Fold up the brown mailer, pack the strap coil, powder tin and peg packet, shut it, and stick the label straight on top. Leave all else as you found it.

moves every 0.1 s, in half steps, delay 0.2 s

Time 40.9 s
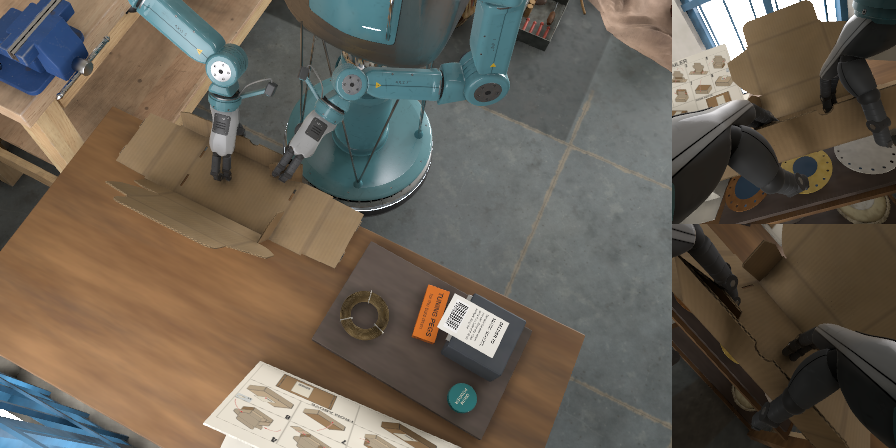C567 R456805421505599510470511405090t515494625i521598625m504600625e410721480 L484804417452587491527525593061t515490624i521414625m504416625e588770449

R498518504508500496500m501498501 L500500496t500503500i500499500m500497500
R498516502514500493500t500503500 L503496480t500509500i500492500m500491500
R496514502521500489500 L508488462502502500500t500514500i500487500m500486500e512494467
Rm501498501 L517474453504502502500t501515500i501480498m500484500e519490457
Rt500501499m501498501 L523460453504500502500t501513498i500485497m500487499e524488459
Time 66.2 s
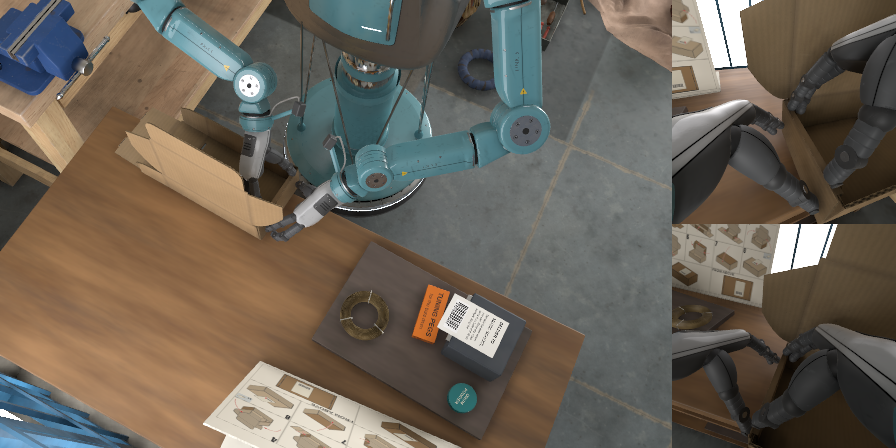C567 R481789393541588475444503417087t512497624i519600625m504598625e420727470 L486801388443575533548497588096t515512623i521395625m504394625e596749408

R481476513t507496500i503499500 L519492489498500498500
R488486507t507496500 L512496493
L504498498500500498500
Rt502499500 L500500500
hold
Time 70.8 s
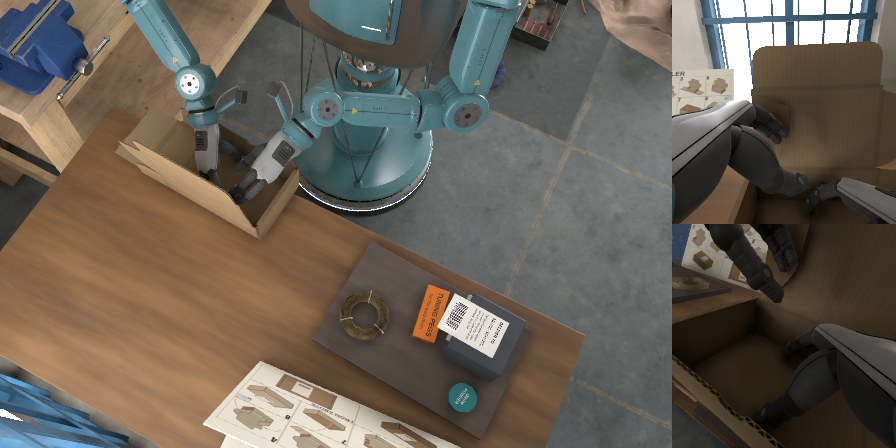C567 R457806406545587478466494406089t515495624i521599625m504599625e409730492 L464777392427568490515530594061t515491625i521416626m505415625e574766430

L559502525504502498500m499501500e562502508
L567504524504502498500e570498510
R502514500 L571506524504504498500e576494508
R504500498 L573502524i500501500e578492511
R510484495502504498500 L570494528502502500500e575490512
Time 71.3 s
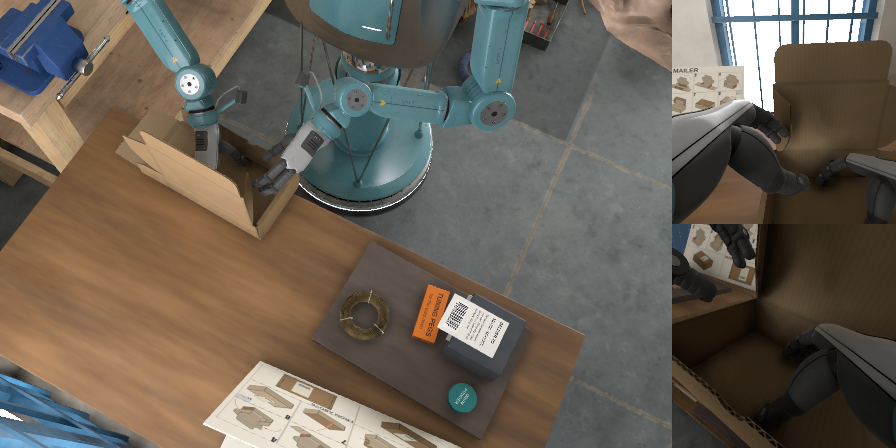C567 R457806406545587478466494406089t515495624i521599625m504599625e409730491 L480777399428569493517527595061t515491625i521415626m504415625e591765432

R529482482502512496500t497504500 L559490525
R552492471504520494500t501498500m501499500e526518463 L543492521
R560504463504524494500t502496500m501498500e539528454 L521496511
R560506461504524494500t503496500
R550504469504520494500
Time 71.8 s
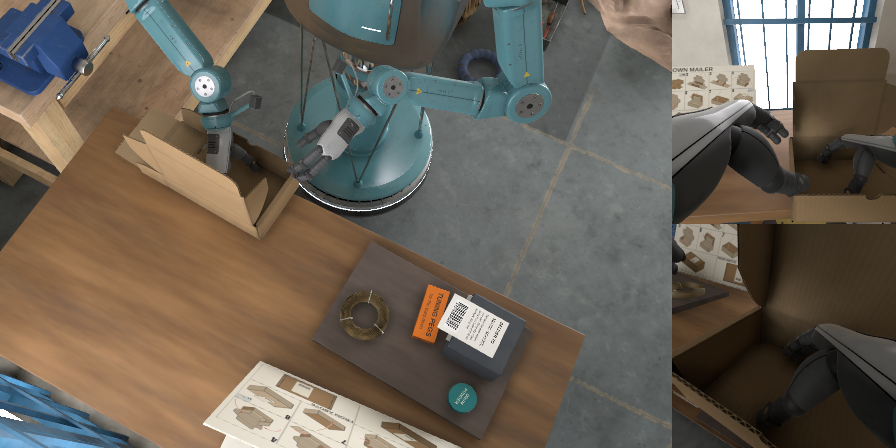C567 R466804400545586475454498411087t513497625i521599625m504599626e414733485 L494776405428569495518526595061t515491625i521415626m504415625e605763435

R539502476504516494500
R521502487
R508502494
R500502500 L500500500
hold
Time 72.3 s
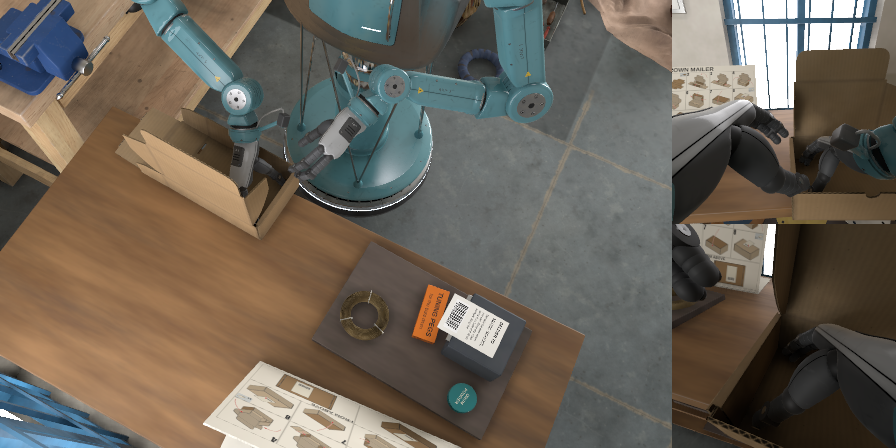C567 R475805395545585472444502417088t515495625i521599625m504598626e421738479 L493776405428569495518526595061t515491625i521415626m504415625e605763435

hold
hold
R510498493
R523496485 L504502498
R537496480e524502471 L520502493
R547498481e530504468 L537500486500498500500
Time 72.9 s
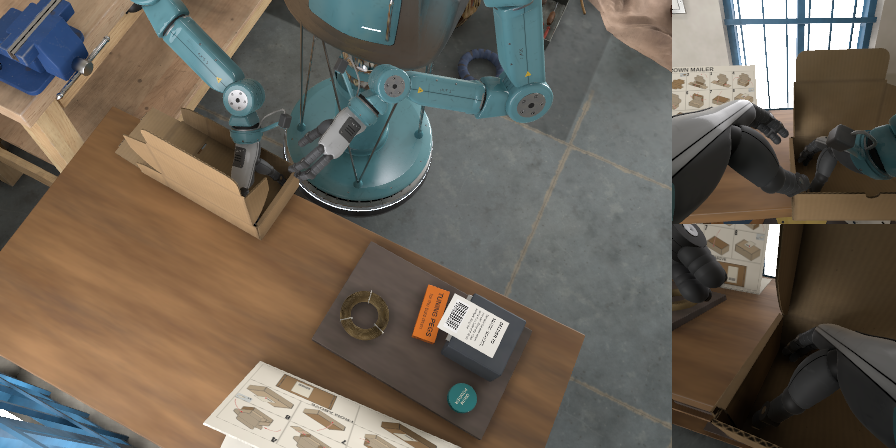C567 R477805393545585472445502417088t515495625i521599625m504598626e423738477 L494776404428569495518526595061t515491625i521415626m504415625e605763435

R553498481500498500500 L547500483
R553500481 L551500483500498500500
R553500481500498500500 L553500483
R553500481500498500500 L551500483500498500500
R553500481500498500500e540504472 L551502483
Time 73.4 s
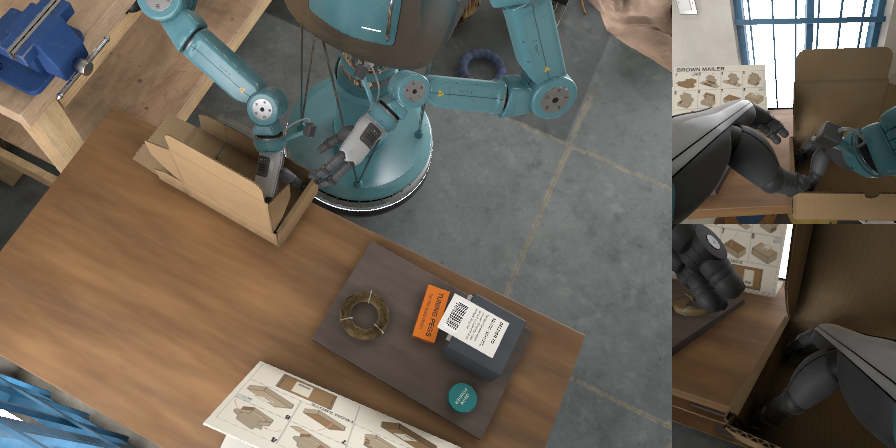C567 R491804388546585473446502416088t515495625i521599625m504598626e432741469 L506776400428569493517526595061t515491625i521415626m504415625e617756434

R553500481500496500500e542500470 L551502483500496500500
R553500481e542502474 L551500481e546458497
R553500481500498500500e543506476 L551500481500498500500e546454495
R553500481500498500500e545504479 L553500481500498500500e544454499
R551500481e545502479 L551500483e540456502
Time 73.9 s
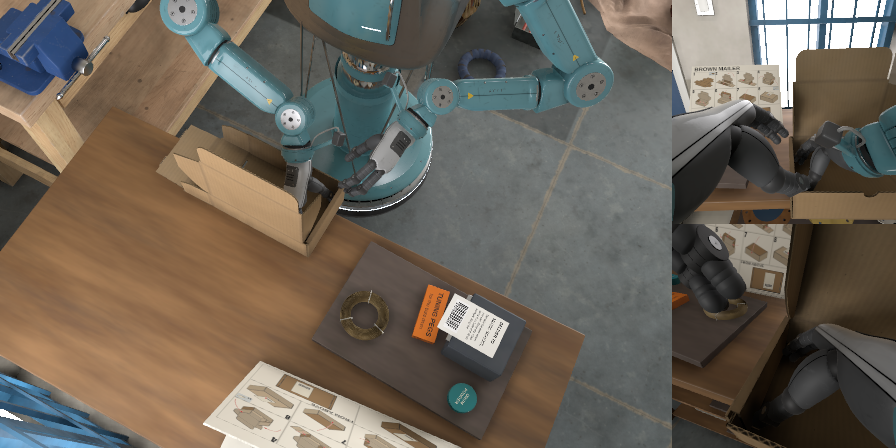C567 R505804383546585474448503415088t515495625i521599625m504598626e443742462 L520776395428569492515526595061t515491625i521415626m504415625e630746434

R545500485500498500500e541500482 L543500486500498500500e532460502
R533500488 L533500488e524468499
R504498500498496500500 L518500493
R477498515498494502500
R450496525496486504500
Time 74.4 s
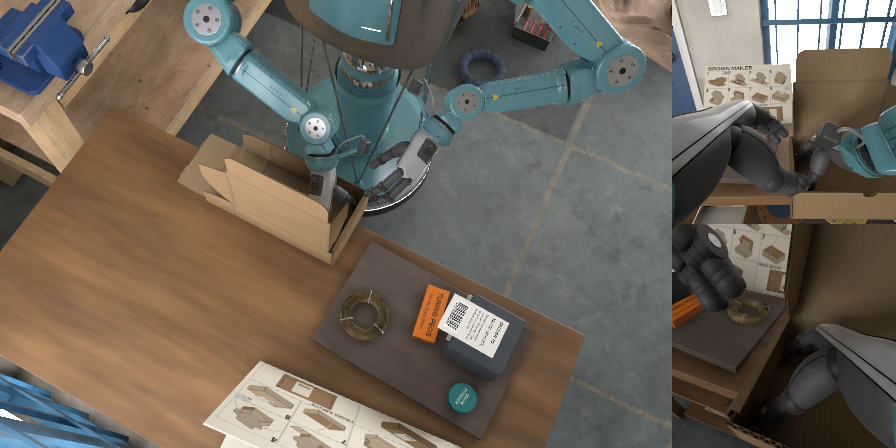C567 R515804380547585475450502414088t515495625i521599625m504598626e451742459 L530776392428569491513526596061t515491625i521415626m504415625e638736434

R438494532494480506500e424482528
R432494536494476506500e420474529
R436494534496476506500e426474530
R448496527496482506500e444480525
R465496518498488504500
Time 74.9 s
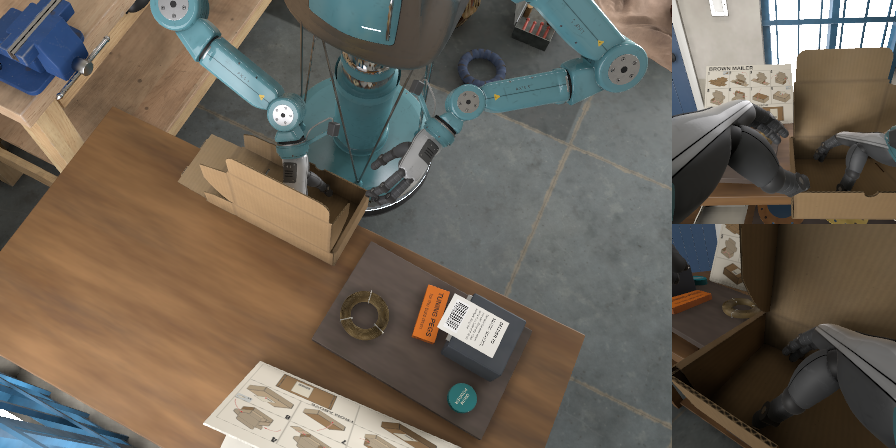C567 R499803388547586479466496406088t515495625i521599625m504598626e433738466 L530776392428569491513526596061t515491625i521415626m504415625e638736434

R483498511500492502500
hold
R498502500500500500500
hold
hold
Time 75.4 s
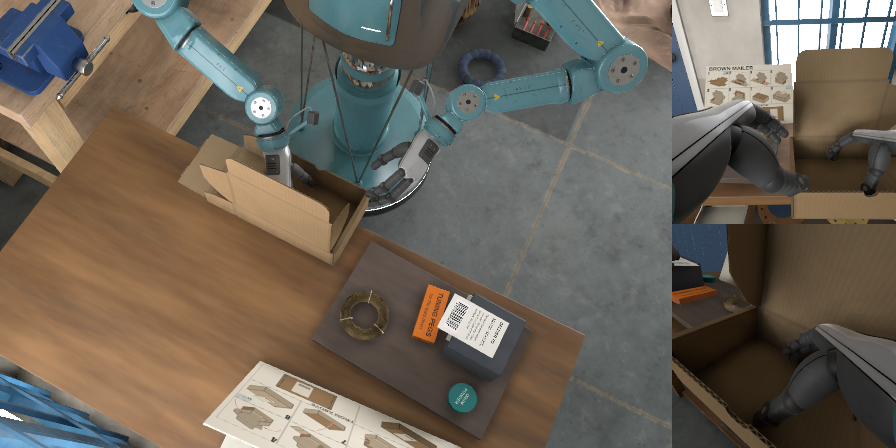C567 R494802391546587481472494404088t515495625i521599625m504598626e428735468 L530776392428569491513526596061t515491625i521415626m504415625e638736434

R488490507500504500500t500501500i500496501m500498500 Lt500503500i500497500m500497500
R469478518500510500500t500506500i500490501m500492500 Lt500509500i500491500m500491500
R446470531502516498500t500510499i500487500m500489499 Lt500513500i500487500m500487500
R429470544504520498500t500509500m500489500e447482551
R417476547504524496500t500508500i500497500m500495500e444478561
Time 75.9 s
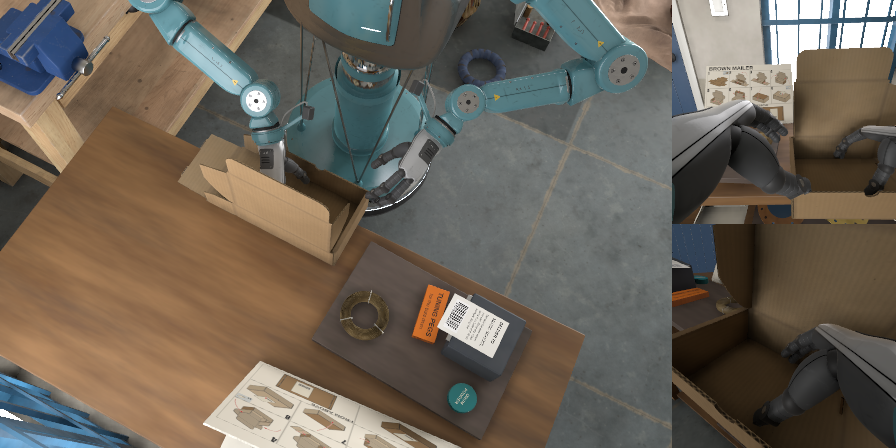C567 R488798395545587478465495406074t515501625i521589626m504591625e422734473 L530776392428569491513526596078t515499625i521406626m504407625e638736434

R409484547504526494500t500504500i500498500m500497500e448478567 L498502500500500498500
R403492542504522492500i500499500e450476569 L484502501500502494500
R398496534504518494500t500500499i500498500e456472566 L462504502499506490500
R394498526506514494500t500506500i500495500m500497500e462468560 L436510502501512484500
R397498520504512496500t500501500i500499500m500499500e469466552 L418516501503516478500
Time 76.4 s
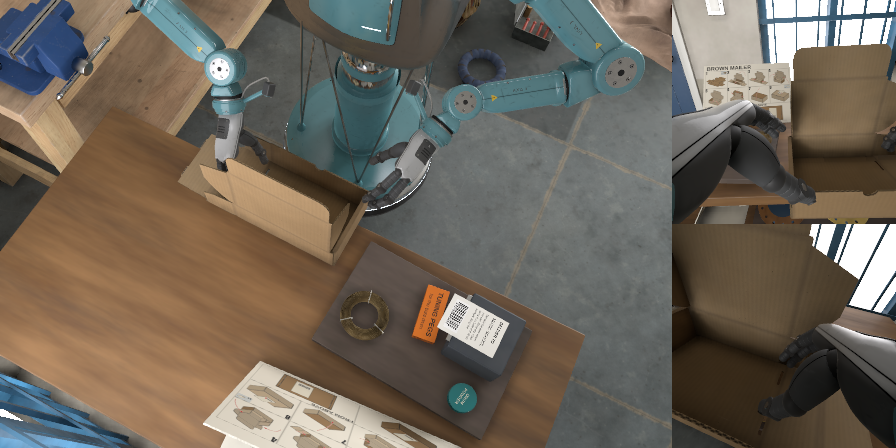C567 R462794406544585472446500416061t515509624i521584625m504585625e408728490 L526776392431572492516526595088t515505625i521402626m504402625e635739432

R403502510502510496500i500502500e476470539 L408524495504518474500
R414508503502506498500i500503500m500501500 L408532491506520472500
R438512492502504498500 L425538486507518476500
R467514484502504500500 L445544483507514482500
R497516478 L467556480507512484500
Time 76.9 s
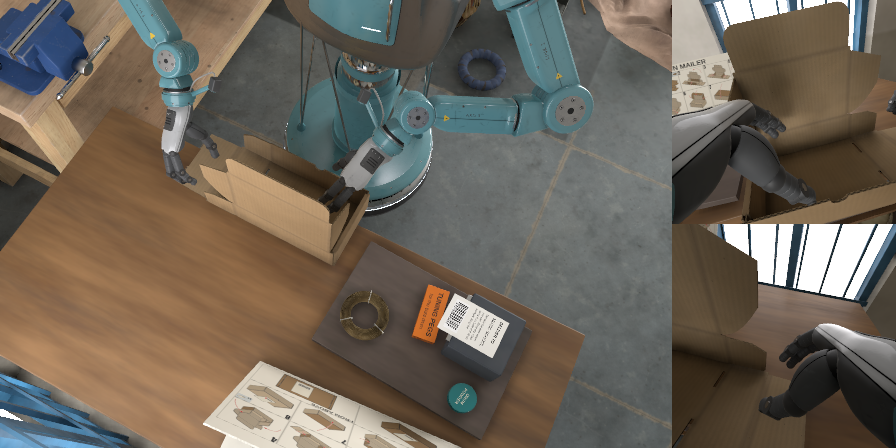C567 R439795408545585471440504420059t515510625i521584626m504584625e403721499 L504784391449586506536515592088t515505625i521402626m504402625e612750417

R520518473 L483564481507510486500
R540522466 L495562488505508488500
R556524463 L500556492502506492500
R564522470e531530456 L502548496502504496500e492502500
R561516486 L502538498
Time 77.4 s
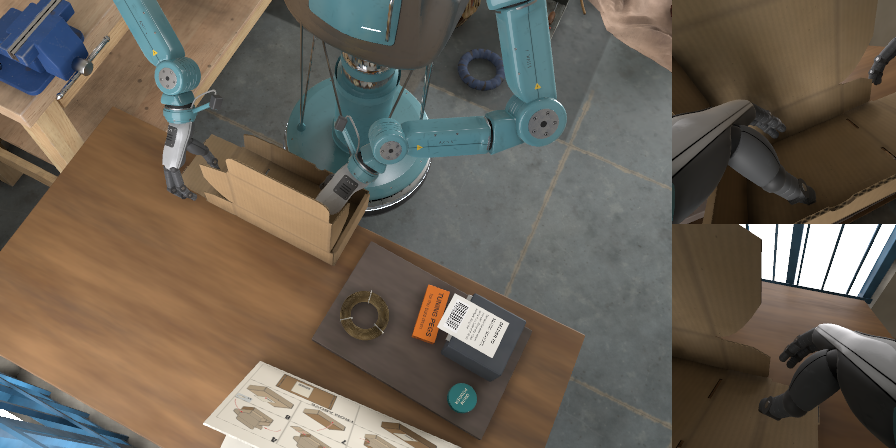C567 R445801400544585471439505421060t515510624i521584625m504584625e408727491 L500800388460590515546506589088t515505625i521402626m504402625e603752414

R553508515 L500532500
R548502541 L500528502
R552498543 L500516502
R562498528i500498500e512518499
R570500504e521518475 Lm500498500
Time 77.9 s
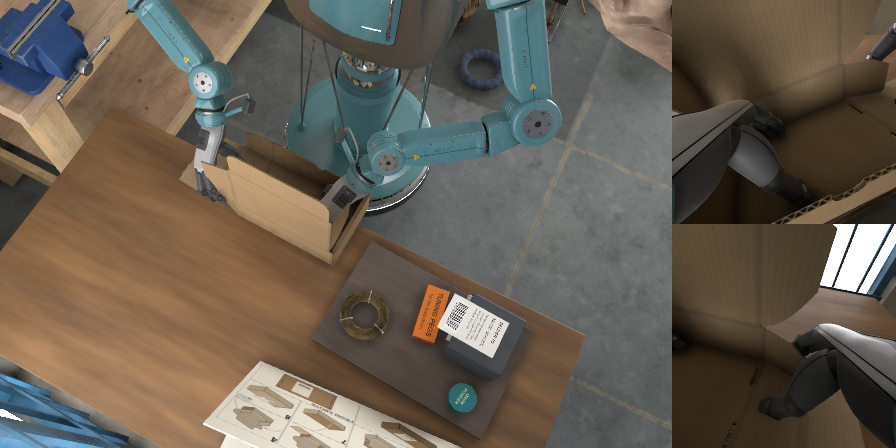C567 R460803405543585471439504421061t515510624i521587625m504584625e411733490 L500807387460590515546506588088t515506624i521402626m504403625e602753414

R567500484500496498500i501496500
R554500467i501496500 Lt499498500m499498501
R539500456500498500500i501497500 Lt499498500m499498501
R527500455 Lm499497501
R516500461 Lt499497501
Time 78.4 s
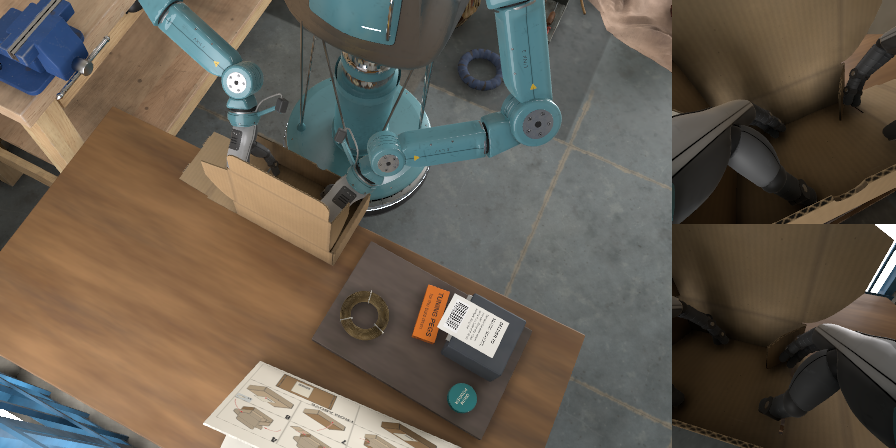C567 R475803400545585472440505420059t515510624i521582625m504584625e419738481 L500807387460591515547505588089t516506624i521402626m505403625e602753414

R507502476i500501500
Ri500502500 Lt497498500m499498501
hold
R498500498
Rm501501500 Lt496499500
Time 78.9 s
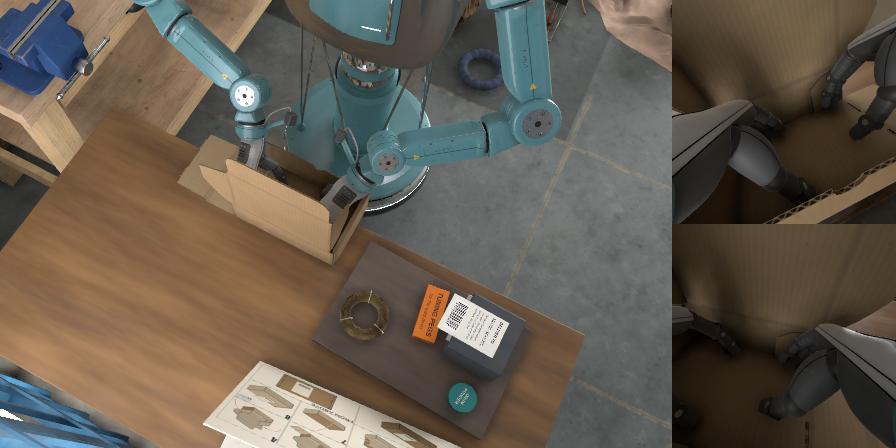C567 R478803395544585471440504420059t515510624i521583625m504584625e422738478 L500807387460591515546506589087t517504625i521402626m504401625e602753415

Lm499499500
Lt496500500
Lt495500500
hold
Rm500502500
hold
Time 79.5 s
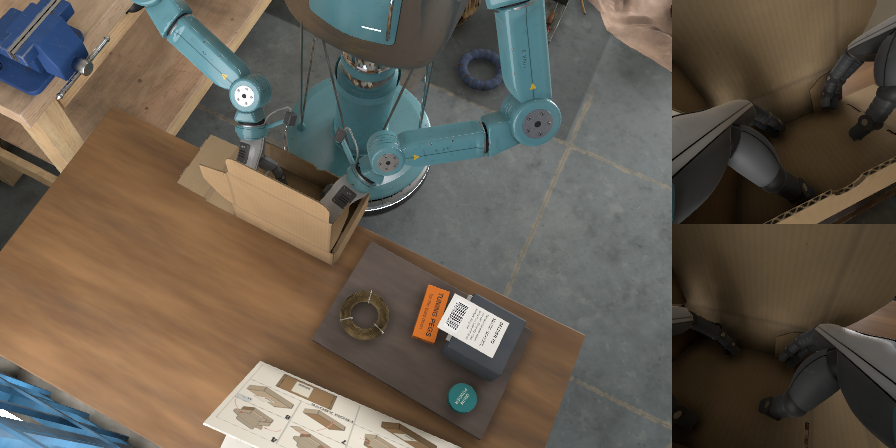C567 R478803395544585471440505420059t515510624i521584625m504584625e422738478 L500807387460590515546506589087t516504625i521402626m504401625e602753414

Lm500499501
Lt495500499
hold
R498500502m501502500 Lt494501499
R493494516e486488507
R484484529m500502500
R478468539 Lm501500500
R473452543i500501500m499499500 Lt494500500
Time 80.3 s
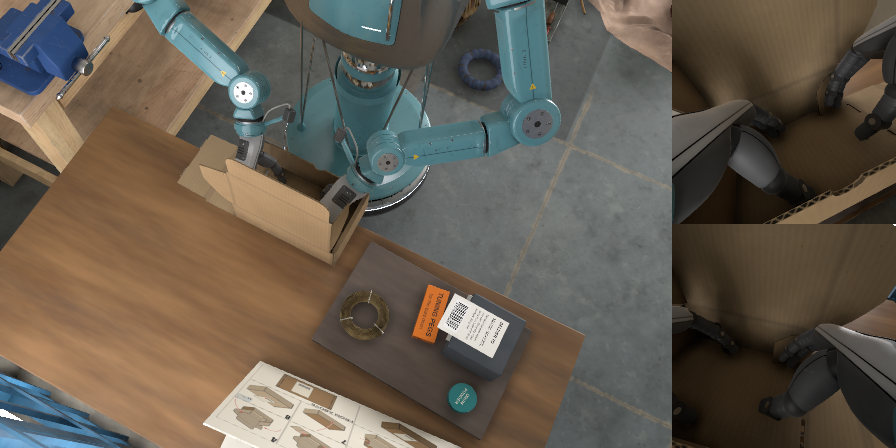C567 R476801398544585471440504420060t515510624i521584625m505585625e419736480 L500807387460590515546506589088t516505624i521402626m504401626e602753415

R474438541500500502500
R479434543498502504500m500499500e462464532
R494450564493504510500e474482539
R507472589489504517500e487510549 Lt493500499m499501500
R518484603485504521500e499530552
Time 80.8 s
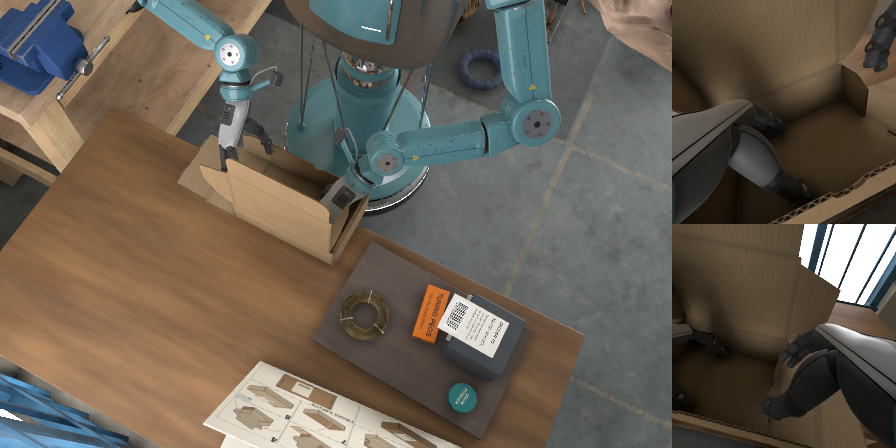C567 R470786412540586468439500421060t515510624i521584625m504585625e409729490 L500807387460590515546505589088t516505625i521402626m505401625e602753414

R522496603483506521500e509540547
R521520589485504519500e518546541
R518548571489504515500e524546535 Lm500502501
R514572543e525540523
R507582516498500502500e521532511
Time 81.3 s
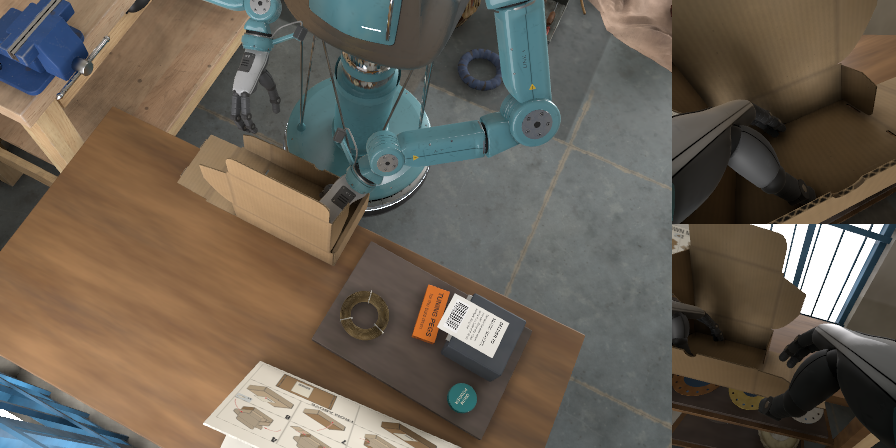C567 R474788436523586455437478425060t515510624i521584625m504585625e412739502 L500807387460590516546505589088t515505624i521402626m504400625e602753414

R496572492e514520499 Lm499503501
R488552471
R479528451
R480510437
R494500432e508494458
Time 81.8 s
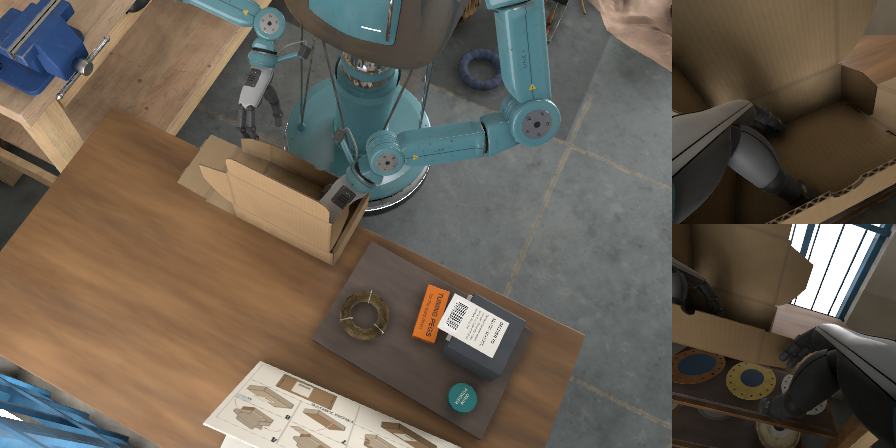C567 R473804432523586454437477426059t515510624i521584625m504584625e416744501 L500807387460590515546506589088t515505624i521402626m504401625e602753414

R512498433e519500449
R533498442502498502500i500502500e529510448
R551500457i500502500e537518450 Lm500503500
R560500475502498502500i500502500
R559500491500496504500 Lt494500500
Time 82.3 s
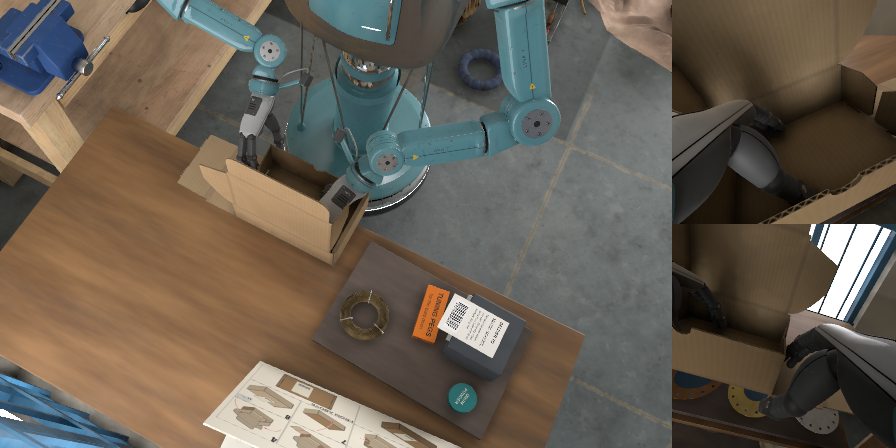C567 R478804417522586455438477425060t515510624i521584625m504584625e422745489 L500807387460590515546506589089t515505624i521402626m504401625e602753415

R550500505
R538498508500498504500i500499500 Lm500504501
R522498505
hold
Ri500498500
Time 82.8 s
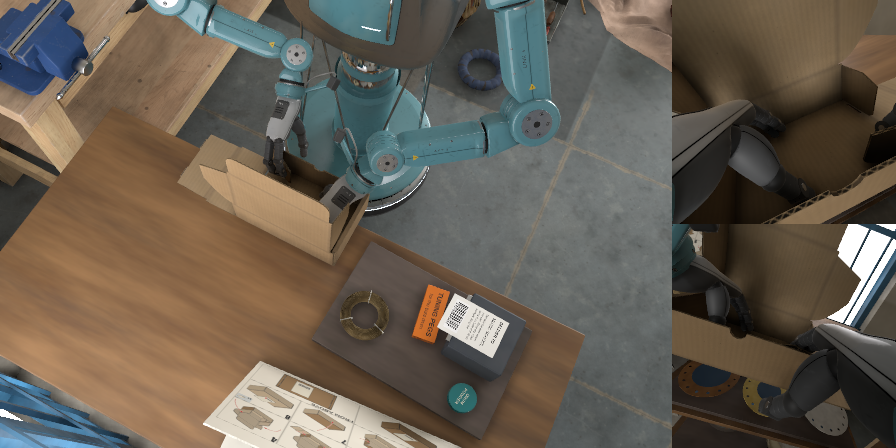C567 R489804417520587455440475424061t515510624i521586625m504584625e429750485 L500807387460590515546505589088t515505625i521402626m504401625e602753414

hold
Ri501498500 Lt493499499
Ri501498500
hold
Ri500498500
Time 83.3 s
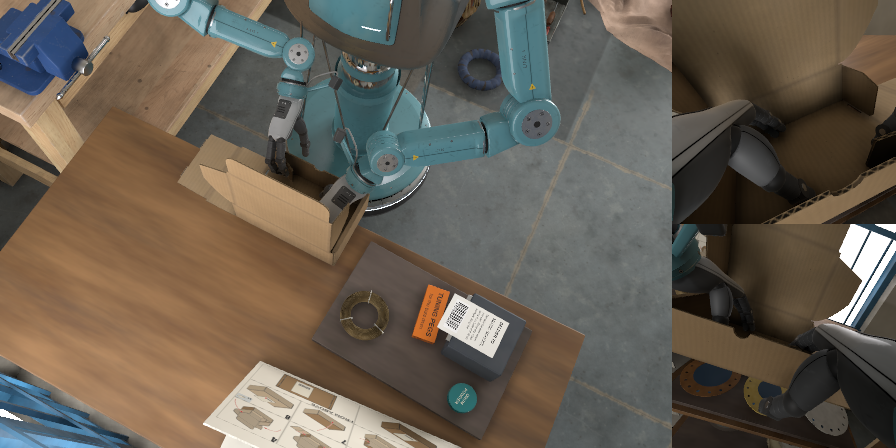C567 R489804417520587455440475424060t515510624i521585625m504584625e429750485 L500807387460590515546506589089t515505624i521402626m504401625e602753415

Lm499504500
hold
hold
R482494495500502498500e486488499 Lt494498500
R465486490500502496500e472478502
R454470493500502496500e459470512
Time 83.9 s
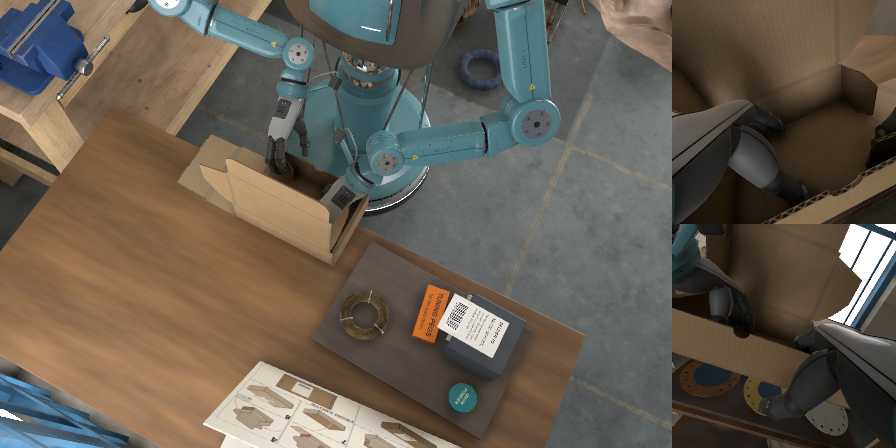C567 R488803416521587455440475424059t515510624i521584625m504584625e428749485 L500807387460590515546505589088t515505624i521402626m504402625e602753414

R452452499500502496500e455466515
R458438506500502498500i499500500e457464518
R467438510500502498500i500501500e463466518
R477452509498502500500i500501500e475476513
R486474507498502502500e488488507 Lt494498500m500503501
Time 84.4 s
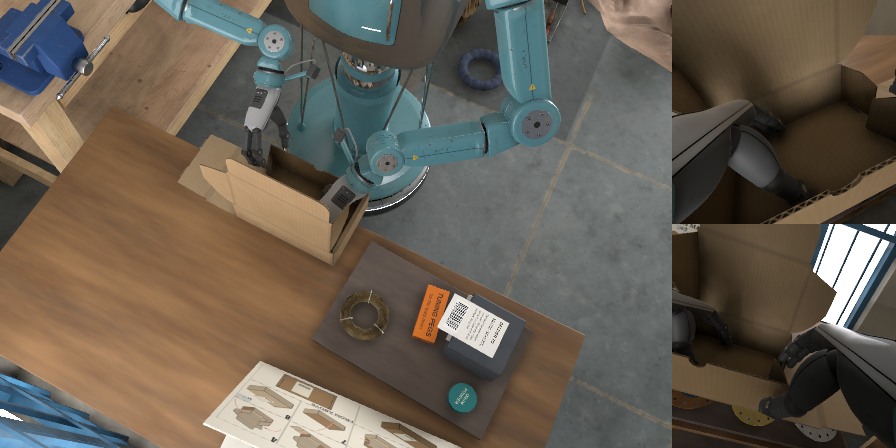C567 R477790417523586455438477425059t515510624i521583625m504584625e417740489 L500807387460590515546505589088t515505624i521402626m504402625e602753414

R487500509496506504500
R485524515494510508500
R475548525491514514500
R464558532487518517500e518534527
R456554537485522519500e518532529
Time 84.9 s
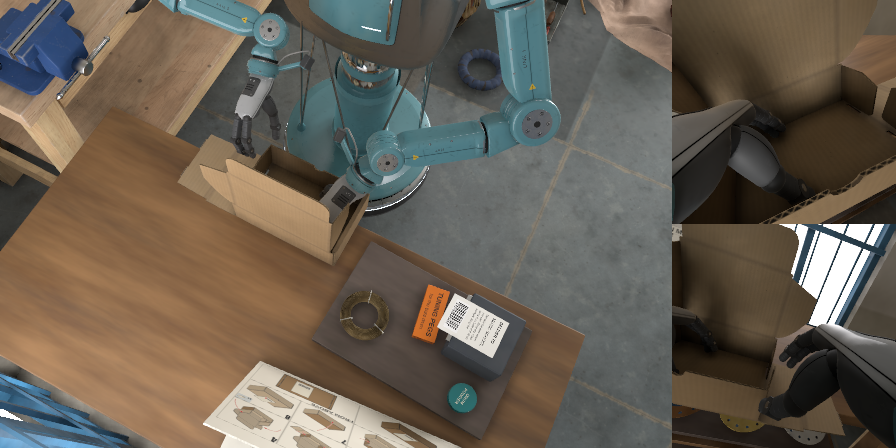C567 R472792421514585449434470431060t515510624i521584625m504584625e417743493 L500807387460590515546505589088t515505624i521402626m504402625e602753414

R452544539483524521500e520532527
R448538539483524523500e521528525
R446536537483524523500e521526523
R446540531483524521500e527530526
R450548529485522519500e532536534
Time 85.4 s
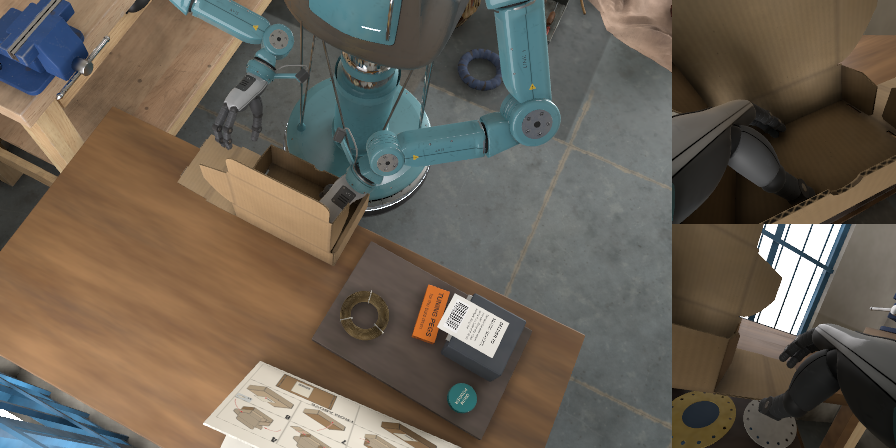C567 R457803431486575436430447453060t515510624i521584625m504584625e422750500 L500807387460590515546506589088t515505624i521402626m504402625e602753415

R461540524489518515500e532532536
R473526514491512512500e524524527 Lm499502500
R478514493e512510509
R481506475
R480500465
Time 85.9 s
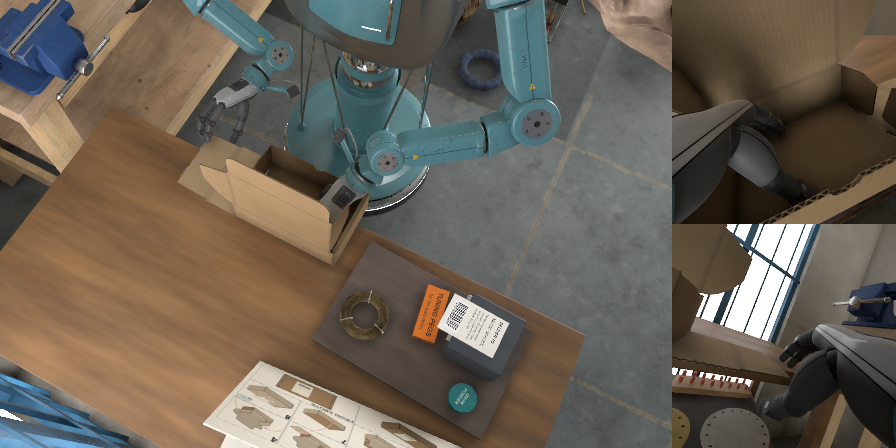C567 R447811435468566432432434468060t515510624i521584625m504584625e429757507 L500807387460590515546505589088t515505625i521402626m504402625e602753414

R482500467
R489500479
hold
R500500498
hold
